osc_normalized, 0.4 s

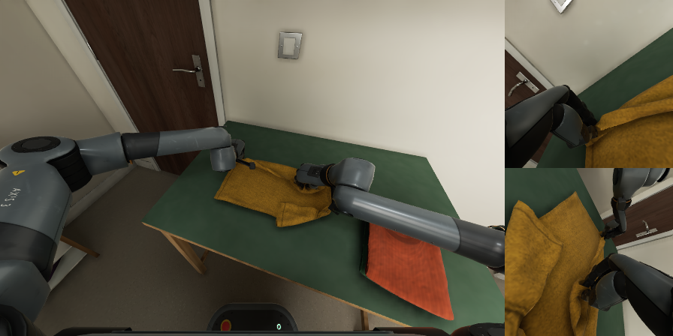R 514 -195 42, 36 -24 -90, 55 83 0, 0, tips 18 42 122, 24 57 123, 6 52 125, -13 51 121. L 674 51 34, 37 -4 -93, -92 12 -37, 0, tips 16 -32 123, 24 -48 124, 6 -48 125, -13 -47 121. Base. Head 0 46. Camera 131 0 525, 70 0 -72, 0 -100 0

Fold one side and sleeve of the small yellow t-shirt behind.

[-0.027, 0.005, -0.008, 0.000, 0.000, 0.000, 0.25, -0.025, -0.296, 0.077, 0.013, 0.168, 0.031, 0.000, 0.205, 0.031, -0.014, 0.152, 0.003, -0.049, 0.016, 0.001, 0.000, 0.039, 0.007, 0.31, -0.018, 0.269, 0.075, 0.020, -0.248, 0.060, 0.000, -0.215, 0.035, -0.012, -0.151, 0.000, 0.000, 0.000, 0.000, 0.000, 0.000]
